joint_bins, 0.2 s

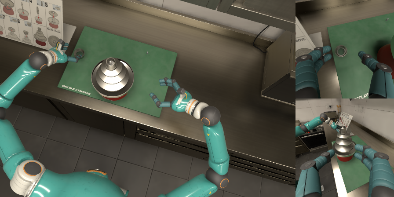R joints 81 66 -10 101 -67 68 -109, 546 -125 1176, 30 89 -35, 95 -32 0, 50, tips 0 -34 145, 12 33 147, -12 33 146. L joints 71 75 -21 96 -110 69 -76, 673 336 989, 69 -18 -70, -30 -95 -4, 69, tips 0 43 146, 12 -43 146, -12 -42 147. Torso joints 391. Base. Camera 171 -125 2090, 33 3 -94, 30 -95 8

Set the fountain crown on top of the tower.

128 128 128 129 127 127 129 100 128 128 128 128 128 128 128 128 128 143 112 109 117 98 141 153 140 128 128 128 128 128 128 128 128 128 128 128 128 128
